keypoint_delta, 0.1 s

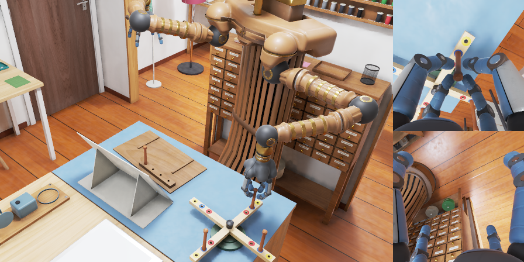R -278 882 2222, -1 100 0, 34 1 94, 195, tips 0 -110 179, 109 0 179, 0 109 179, -109 0 179. L 298 1050 1065, 0 100 0, 85 0 53, 28, tips 0 25 178, 24 0 177, 0 -23 177, -24 0 177. Base. Camera 1204, 3 58 81, 100 -5 0

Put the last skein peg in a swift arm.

R500500500500500500500500500 L500500500504500503496500497t500502501i502500501m500497502r497500502 B500500500
